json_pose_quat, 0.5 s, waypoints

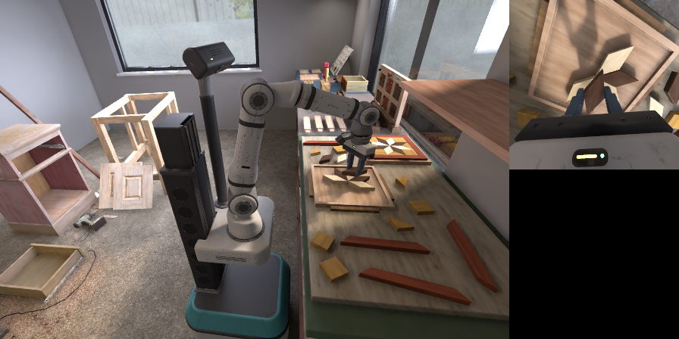R 484 103 102, 0 0 -100, -54 84 0, 37. Base. Camera 247 -729 630, -15 83 -54, 99 14 -5
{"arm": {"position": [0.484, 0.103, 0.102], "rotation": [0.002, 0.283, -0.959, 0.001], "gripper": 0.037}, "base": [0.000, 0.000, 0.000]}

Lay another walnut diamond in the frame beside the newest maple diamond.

{"arm": {"position": [0.419, 0.073, 0.088], "rotation": [0.004, 0.388, -0.922, 0.001], "gripper": 0.000}}
